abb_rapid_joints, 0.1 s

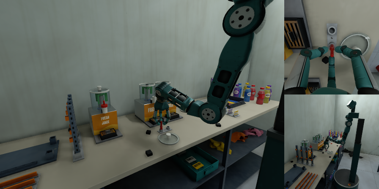R joints -18 6 106 -29 -84 -136, 449 65 69, 0 0 -100, -87 50 0, 24, tips 0 -20 152, 17 10 153, -18 10 152. Torso joints 715. Base. Camera -184 528 452, 86 -45 -24, -47 -88 -4
MoveAbsJ [-18.1,5.8,106.4,-28.9,-84.0,-136.1], vmax, fine, tool0;
g_MoveTo 23.8;
Set_thumb [0.0,-20.0,152.1];
Set_index [17.3,10.0,152.7];
Set_middle [-17.9,10.3,152.4];
Set_torso [715.5];
Set_base [0.0,0.0,0.0];

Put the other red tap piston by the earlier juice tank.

g_MoveTo 15.5;
Set_thumb [0.0,-15.9,152.1];
Set_index [12.5,7.1,152.6];
Set_middle [-14.6,8.8,152.3];
